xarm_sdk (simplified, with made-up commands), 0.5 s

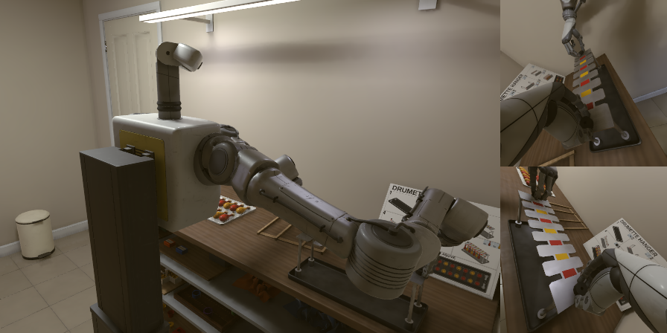R 447 -610 174, -1 0 -100, 80 60 0, 21, tips 16 32 134, 25 70 135, 7 69 134, -11 43 68. L 446 -238 175, 1 0 -100, -28 96 0, 19, tips 16 -33 134, 25 -68 135, 6 -67 134, -11 -47 61. Base. Camera -482 -765 691, 73 63 -27, 66 -75 2
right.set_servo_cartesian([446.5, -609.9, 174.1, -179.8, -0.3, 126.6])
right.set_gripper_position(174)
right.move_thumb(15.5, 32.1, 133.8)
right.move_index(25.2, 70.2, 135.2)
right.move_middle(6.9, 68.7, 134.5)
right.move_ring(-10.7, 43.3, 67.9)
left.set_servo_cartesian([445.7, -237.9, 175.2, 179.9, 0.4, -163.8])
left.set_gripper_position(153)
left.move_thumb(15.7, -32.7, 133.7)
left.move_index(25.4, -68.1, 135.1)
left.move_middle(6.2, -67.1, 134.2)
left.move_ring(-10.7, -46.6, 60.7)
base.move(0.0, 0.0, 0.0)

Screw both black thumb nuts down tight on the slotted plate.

right.set_servo_cartesian([446.9, -609.6, 174.2, -179.8, -0.1, 109.4])
right.set_gripper_position(34)
right.move_thumb(17.2, 52.7, 127.1)
right.move_index(23.8, 58.8, 132.2)
right.move_middle(6.1, 59.2, 131.4)
right.move_ring(-10.7, 44.4, 61.9)
left.set_servo_cartesian([445.3, -237.5, 175.1, 179.4, 0.0, -180.9])
left.set_gripper_position(24)
left.move_thumb(17.7, -62.2, 122.6)
left.move_index(23.5, -52.6, 130.1)
left.move_middle(5.8, -55.6, 128.6)
left.move_ring(-10.7, -46.6, 59.9)
